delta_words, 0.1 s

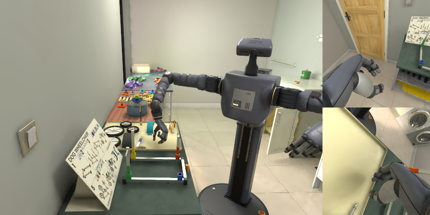R -18 660 1190, -42 88 -22, 89 36 -26, 22, tips 15 28 125, 24 65 125, 6 65 125, -10 40 66, -22 39 59. L 473 396 656, -34 87 36, 72 0 69, 28, tips 15 -25 125, 24 -69 126, 6 -68 125, -10 -40 66, -21 -39 59. Base. Camera 1523, 0 35 94, 100 -1 0

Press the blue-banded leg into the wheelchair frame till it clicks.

R left 41 down 1 away 25 tipaway 6 ccw 1 tipright 7 close 1t500500500i500500500m500500500r500500500l501500499 L right 0 open 1t500500500i500500500m500500500r500500499l500500500 B500500500
